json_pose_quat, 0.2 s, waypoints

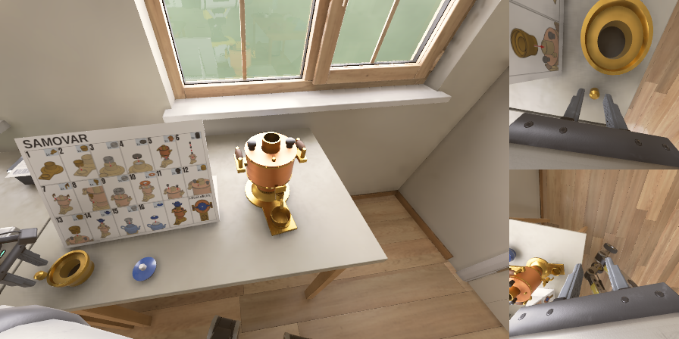R 319 -320 364, 0 0 -100, -73 -68 0, 42. L 151 561 29, 0 -1 -100, -95 -32 0, 35. Base. Head 11 46. Camera 119 15 525, 68 13 -72, 19 -98 0
{"right": {"position": [0.319, -0.320, 0.364], "rotation": [0.001, -0.916, 0.401, 0.002], "gripper": 0.042}, "left": {"position": [0.151, 0.561, 0.029], "rotation": [0.003, 0.812, -0.583, 0.001], "gripper": 0.035}, "base": [0.000, 0.000, 0.000], "head": [0.190, 0.806]}

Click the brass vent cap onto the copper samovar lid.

{"left": {"position": [0.151, 0.561, 0.017], "rotation": [0.002, 0.812, -0.583, 0.001]}}
